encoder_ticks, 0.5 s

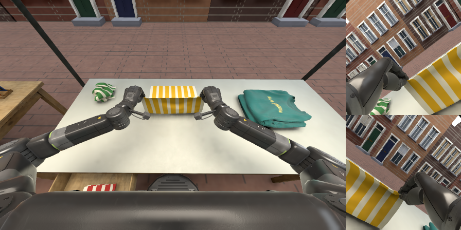R joints 33 48 -55 122 -15 -56 72, 514 -160 998, 64 9 -77, 76 10 64, 0, tips 13 43 124, 22 50 126, 2 50 127, -13 47 122, -28 49 109. L joints 42 52 -67 121 -17 -56 81, 516 165 999, 64 -9 -76, -75 11 -65, 0, tips 11 -43 123, 21 -47 125, 2 -49 127, -13 -47 122, -27 -49 109. Torso joints 363. Base. Head 0 54. Camera 67 0 1446, 58 0 -81, 0 -100 0
2424,2593,1418,3432,1873,1416,2869,0,13,43,124,22,50,126,2,50,127,-13,47,122,-28,49,109,2530,2641,1290,3427,1859,1413,2969,0,11,-43,123,21,-47,125,2,-49,127,-13,-47,122,-27,-49,109,363,0,0,2048,2049,2662

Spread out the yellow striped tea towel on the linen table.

2306,2600,1409,3442,1752,1430,2927,0,19,73,109,19,30,117,5,38,120,-13,47,122,-28,50,109,2421,2648,1274,3438,1749,1408,3021,0,19,-72,109,19,-31,117,5,-37,120,-13,-47,122,-28,-49,109,363,0,0,2048,2047,2662
